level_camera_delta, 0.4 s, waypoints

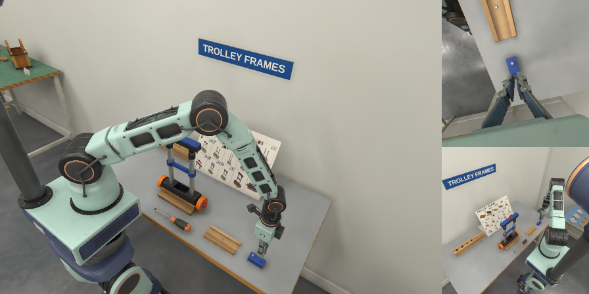R 205 895 575, 1 100 0, 55 -1 84, 8. Base. Camera 974, 3 60 80, 100 -6 0

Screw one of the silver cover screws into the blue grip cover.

R437394567500471501492 B500500500
